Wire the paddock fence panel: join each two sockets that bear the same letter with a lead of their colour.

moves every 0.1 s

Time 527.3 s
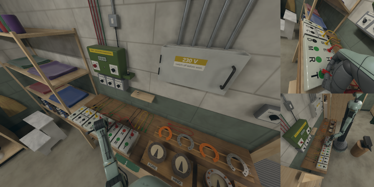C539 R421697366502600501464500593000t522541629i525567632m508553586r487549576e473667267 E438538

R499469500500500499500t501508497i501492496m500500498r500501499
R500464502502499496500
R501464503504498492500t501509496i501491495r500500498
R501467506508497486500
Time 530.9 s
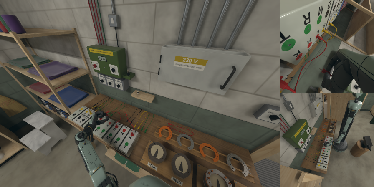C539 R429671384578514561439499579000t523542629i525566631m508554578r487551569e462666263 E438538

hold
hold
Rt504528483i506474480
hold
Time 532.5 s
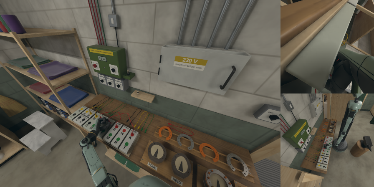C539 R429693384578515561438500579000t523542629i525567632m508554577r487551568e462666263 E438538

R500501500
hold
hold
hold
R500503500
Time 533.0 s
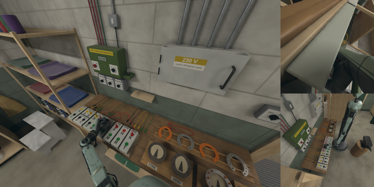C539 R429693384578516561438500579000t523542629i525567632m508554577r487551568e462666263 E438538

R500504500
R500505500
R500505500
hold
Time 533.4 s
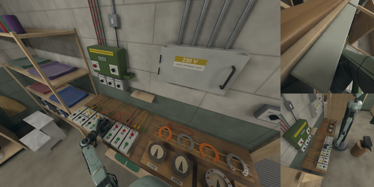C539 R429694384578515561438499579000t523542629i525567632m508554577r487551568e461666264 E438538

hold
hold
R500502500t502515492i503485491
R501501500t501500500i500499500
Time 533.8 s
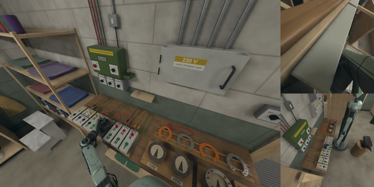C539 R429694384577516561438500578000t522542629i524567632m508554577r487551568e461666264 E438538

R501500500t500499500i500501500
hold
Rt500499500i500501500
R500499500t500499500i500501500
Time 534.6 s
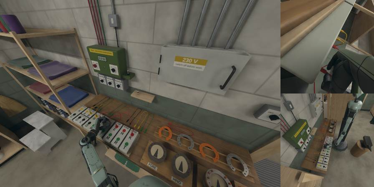C539 R429690383577517561438500578007t522538629i524574631m508553583r487550573e462666263 E438538

Ri500499500m500500507r500499506
R500498500t500502500i500499500r500499505
Rt500501500m500500504
hold
Ri500498500r500500501
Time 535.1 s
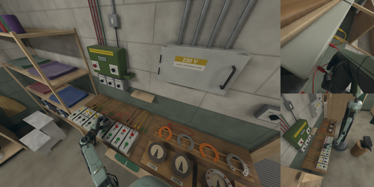C539 R429689383577517561438500579004t522540629i524573631m508553589r487549579e463666263 E438538

R500501500t500504500i501495500
R500502500i501495500
Rt500504500i501495500
R500501500t500504500i500495500
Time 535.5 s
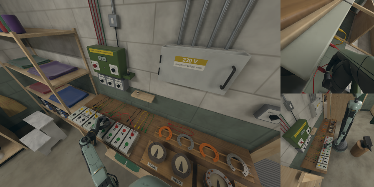C539 R429689383577517561438500579000t522543629i525568631m508553590r487549580e463666263 E438538

R500504500i500495500
R500508500t500504500i500496500
R500510500t501504497i501495497
R501513499t502514491i503486490m500500497r500500497
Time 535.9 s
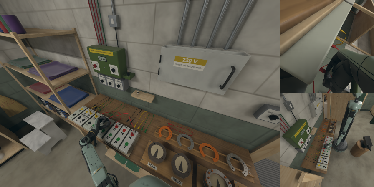C539 R429690384577516561438499579000t522546630i525565632m508553590r487549580e462666264 E438538

R501517500t504523484i505477482m500499496r500500496
R501517500t505526482i506474480
R501517500t505527481i506473479m500500496r500500497
Rt505527481m500500496r500500497
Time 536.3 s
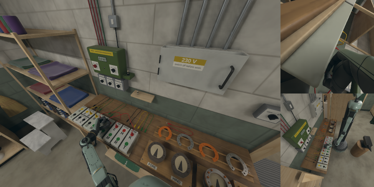C538 R428692385577516561438498578000t522546629i525565632m508552585r487549576e461666265 E438538

Rm500500496r500500497
Rm500500496r500500497
Rt504522486i505479485m500500498
R502516500t501508496i501492496m500500501r500500501
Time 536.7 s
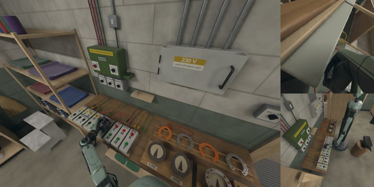C538 R428692385577516561438498578000t522546629i525565632m508552580r487549572e461666265 E438538

R502514501t500499500i500501500
R501511501m500500502
R501508500t500498500
R501504500i500502500
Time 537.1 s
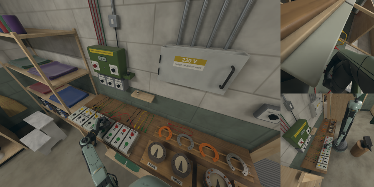C539 R428691384577517561438499578000t522545629i525566631m508552582r487549573e462666264 E438538

R501501500t500496500i499504500
R501498500t500494500i499509500m500500502r500500502
R501496500t500491500i498513499m500500503r500500504
R499495500t501490501i499512499r500500505
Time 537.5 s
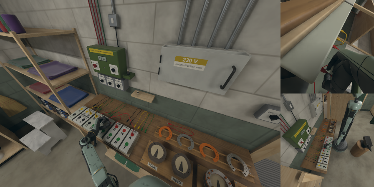C539 R429690383577517561438500578006t522538629i524574631m508552584r487549575e463666262 E438538

R498496498t501489501i499509499m500500505
R495495496t500493499r500500502
R491492493t500497499r500500501
R488482491
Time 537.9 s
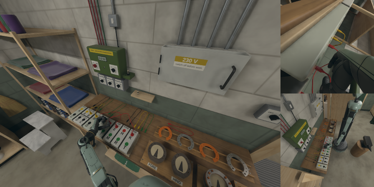C539 R427688382577517561438500578020t522529629i523583630m508552589r487549579e462666262 E438538

R489474490
R498471492499501502500
R509471494498501504500
R526477496496501506500
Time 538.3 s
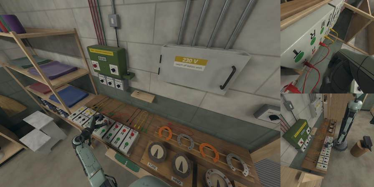C539 R426676378577520560438499579020t522529629i523583630m508552589r487549579e463667260 E438538

R540485498494502509500
R552492500494503511500
R559497500493503512500
R562500501492503513500
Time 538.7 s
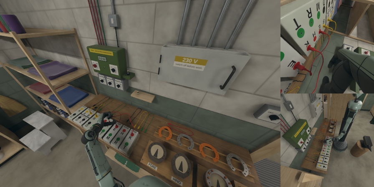C539 R448672377574539555441498581020t522529629i523583630m508552589r487549579e474671256 E438538

R562499501492503513500
R561500501492503513500
R559500501492503513500
R557499501493502512500
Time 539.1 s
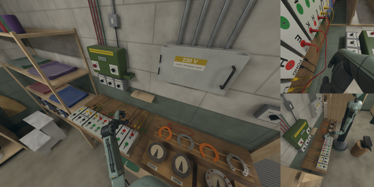C539 R475673377565560546445496583020t522529629i523583630m508552589r487549579e483672254 E438538

R556499501493502512500
R556500501492503513500
R557500502492503513500
R556500502493503512500
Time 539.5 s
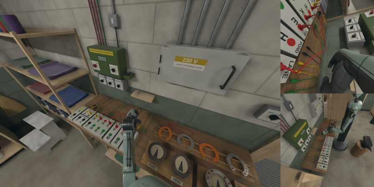C539 R500673378553576536448495585020t522529629i523583630m508552589r487549579e490672259 E438538

R556500501492503512500
R558500501492503513500
R560500502492503513500
R562500502492502513500
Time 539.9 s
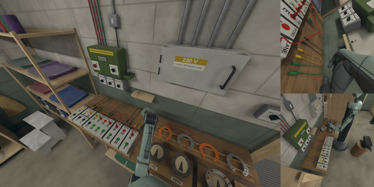C539 R525674378538589525452496588020t522529629i523583630m508552589r487549579e502668269 E438538

R563501502492502513500
R563501501491503513500
R563500501492503513500
R561501501493503513500
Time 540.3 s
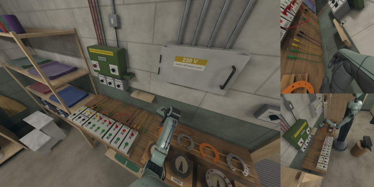C539 R553675378519598512456498590020t522529629i523583630m508552589r487549579e520658281 E438538

R554505501493502511500
R547508501494502509500
R535517501496502506500
R524526500498501504500
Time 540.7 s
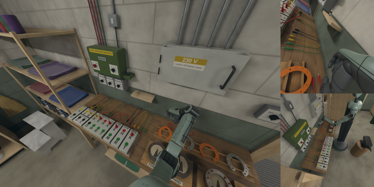C539 R573680378503600502459500591020t522529629i523583630m508552589r487549579e536646287 E438538

R512535500
R504540500500500500500
R499539500
R498532500
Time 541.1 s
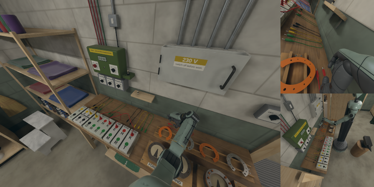C539 R577696378501600501459500591020t522529629i523583630m508552589r487549579e538646287 E438538

R499522500
R500512500
R500505500
hold
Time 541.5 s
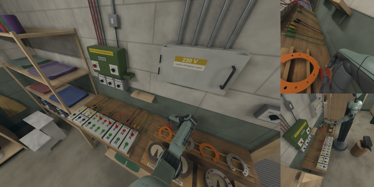C539 R577703378502600501459500591020t522529629i523583630m508552589r487549579e537646286 E438538

hold
R499500500499501500500
R497504501497501499500t500501500
R494509503496501498500t500506498i501494498m500500499r500500499
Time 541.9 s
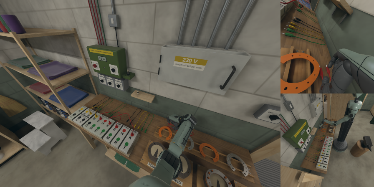C539 R576704378502600499460502591020t522529629i523583630m508552589r487549579e537646287 E438538

R493514504494502497500t500501500i500499500m500500501r500500501
R493517504494502497500t500504499i500497499m499500500r499500500
R495515503496501498500t501511497i502491497m500500497r500500498
R498512500t500499500i500500501m500501500r500499500
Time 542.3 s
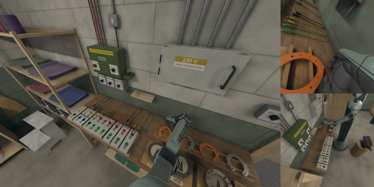C539 R574710379506599491462511592011t523535627i524578629m508552588r486549579e535645290 E438538

R499508500t499496501m500500501r500500501
R500505500
R500504500
Rt500497503
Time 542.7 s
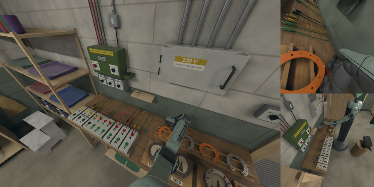C539 R573713379506599491462511592016t522532628i523581630m508552589r486548580e535645290 E438538

Rt501499501
hold
Rt500501499
hold
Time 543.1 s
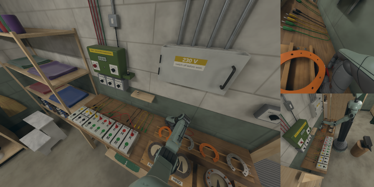C539 R573713379506599491462511592016t523531629i523581630m508552589r486549580e535645290 E438538

Rt499504500i500497500
Rt500505500i501495500
hold
Ri500495500
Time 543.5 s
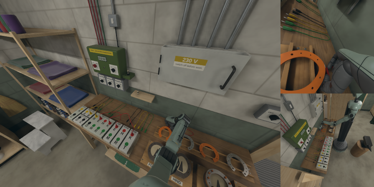C539 R573713379506599491462511592010t522536629i524577630m508552589r486549580e535645290 E438538

Ri500495500
Rt500501500i500495500
Rt500503500i501495500
Rt500503498i500497498
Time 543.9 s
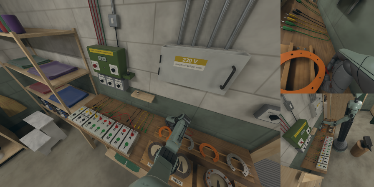C539 R573713379506599491462511592006t522537629i524571631m508552589r486549580e535645290 E438538

Rt501510495i502491495m500500497r500500497
Rt501511494i502490494m500500496r500500496
R500499499t501509496
R500498499t501511496i501490496m500500496r500500497
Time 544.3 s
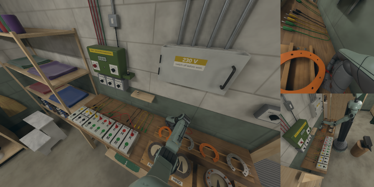C539 R573713379506599491462511592000t522541627i525568629m508552586r486549576e535645290 E438538

R499494500i502489496m500500496r500500497
R498487500t502512495m500500496r500500497
R495478499t502514494i502488494m500500496r500501497
R492469498t502515493i502487493m500500496r500501497
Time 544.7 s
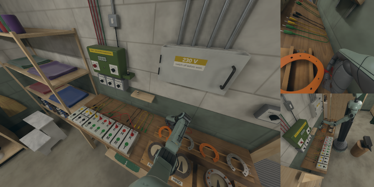C539 R572707379506599491462510592000t522541628i525567630m508552581r486549573e533646289 E438538

R488460497501499499500t502517492i503486492r500501497
R484454495502497499500t503519490i504483490m500501497r500501497
R482454492504495498500t503522488i504481488r500501497
R484457490505494495500t504523486i505478485m500501498r500501498
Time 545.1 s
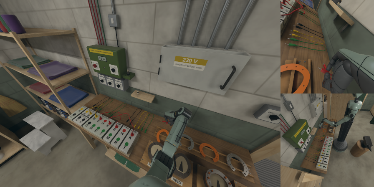C539 R566688377509600496458507591000t522542628i525567631m508553577r486550569e530650286 E438538

R484459488506494493500t505527483i506475482m500501499r500501499
R485460486507494491500r500501499
R487461483508493490500
R487461482509493489500
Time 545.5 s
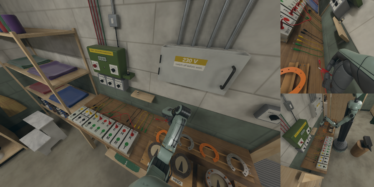C539 R560670371523597509451503587000t522542629i525567631m508554576r486552567e525656281 E438538

R487458481511492486500
R486454481512491484500
R487450488513493482500
R489447499515495480500
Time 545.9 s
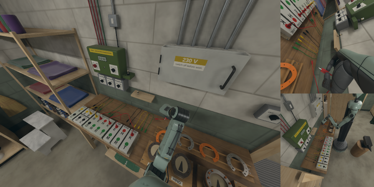C539 R555649365543585531441500581000t522542629i525567631m508554576r486552567e520660277 E438538

R491446511517497478500
R494448520517499477500
R496452521515499479500
R497458517512500484500
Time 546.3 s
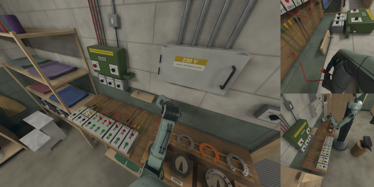C539 R553624372565557550439501579000t522542629i525567631m508554576r486552567e515660280 E438538

R499463510508500490500
R499465504505500494500
R500461501505500494500
R500453500507500491500
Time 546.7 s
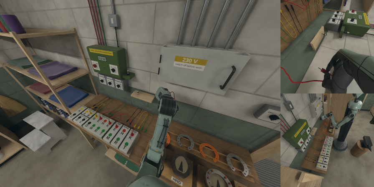C539 R552607375572543555439500579000t522542629i525567631m508554576r486552567e516655287 E438538

R499446499509500489500
R498444499510500488500
R499452499508500489500
R499467500506500492500
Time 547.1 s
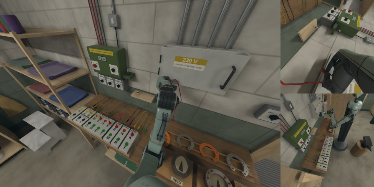C539 R552583375577523559439500579000t522542629i525567631m508554576r486552567e519647296 E438538

R496481500504500495500
R491493499
R491499499
hold
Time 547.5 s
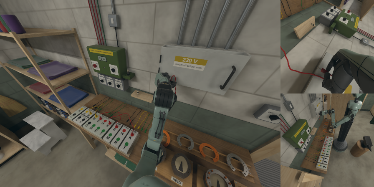C539 R550578375578517560439500579000t522542629i525567631m508554576r486552567e517646298 E438538

hold
hold
hold
hold
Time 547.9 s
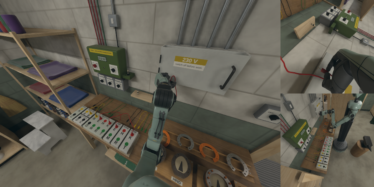C539 R549578375578517560439500579000t522542629i525567631m508554576r486552567e517646298 E438538

R490499499
R480499498500501500500
R473500497
R469500497500501500500
